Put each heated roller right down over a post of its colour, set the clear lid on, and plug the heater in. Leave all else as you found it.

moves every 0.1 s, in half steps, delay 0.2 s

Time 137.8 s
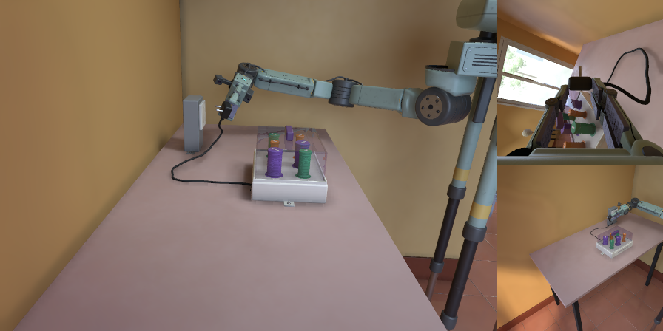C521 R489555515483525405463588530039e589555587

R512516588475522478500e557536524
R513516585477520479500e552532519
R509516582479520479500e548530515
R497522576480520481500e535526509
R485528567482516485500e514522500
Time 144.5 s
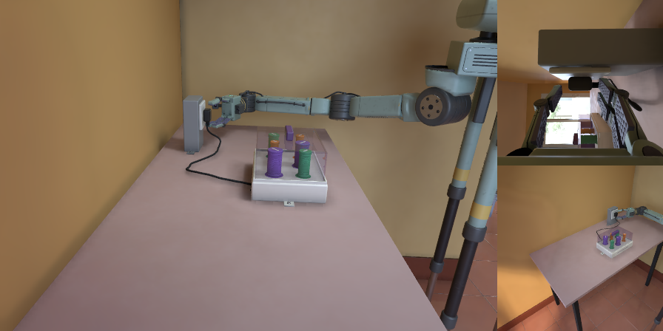C521 R474569554454500411501600499062e589567584

R551492537
R570480548
R577462545
R567446525
R549448511
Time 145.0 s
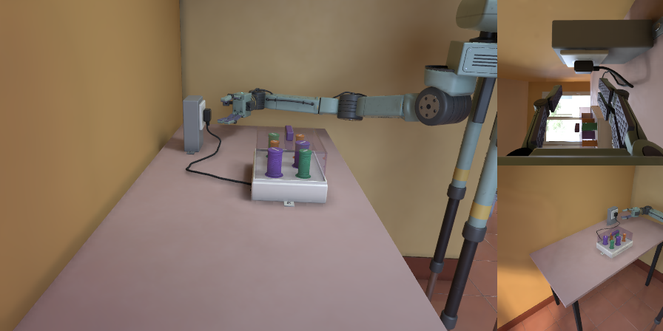C521 R485566562455500411500600499062e598568590

R533460507
R518478504
hold
hold
hold
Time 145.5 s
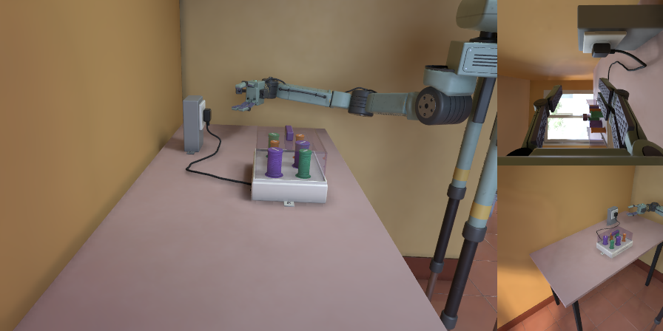C521 R495556565455500411500600499062e610565596

hold
hold
hold
hold
hold
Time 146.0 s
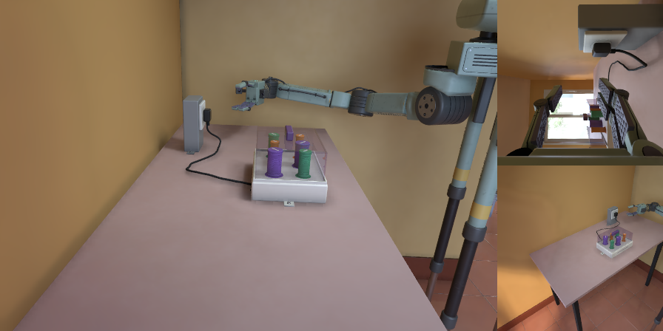C521 R495556565455500411500600499062e610565596

hold
hold
hold
hold
hold
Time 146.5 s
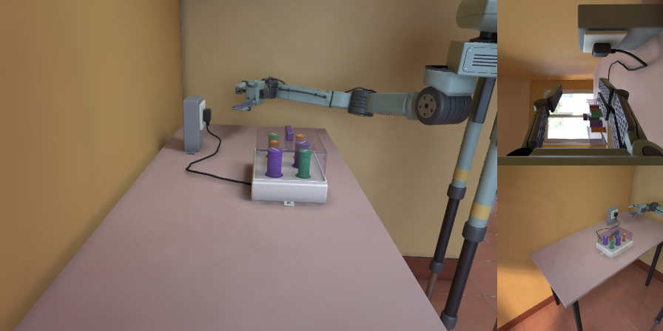C521 R495556565455500411500600499062e610565596

done
